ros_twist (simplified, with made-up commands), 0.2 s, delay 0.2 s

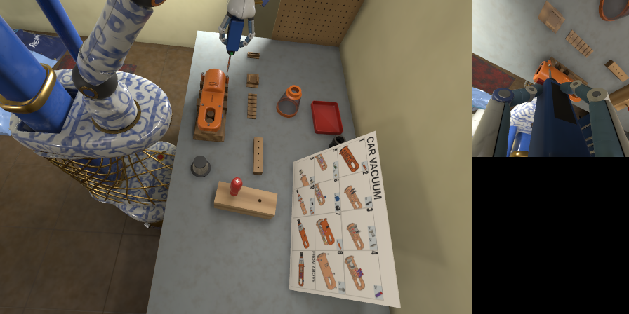R 441 231 1020, -12 -13 -98, 11 -99 12, 35, tips 0 -21 144, 22 13 145, -28 10 146. Base. Camera 432 -482 1582, 6 44 -90, 100 5 8

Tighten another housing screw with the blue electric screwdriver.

twist: {linear: {x: 0.008, y: 0.003, z: -0.031}, angular: {x: 0.00, y: 0.00, z: 0.00}}
gripper: {position: 0.021}
thumb: {thumb_x: 0.000, thumb_y: 0.000, thumb_z: 0.000}
index: {index_x: 0.000, index_y: 0.000, index_z: 0.000}
middle: {middle_x: 0.000, middle_y: 0.000, middle_z: 0.000}
cmd_vel: {linear: {x: 0.000, y: 0.000}, angular: {z: 0.00}}
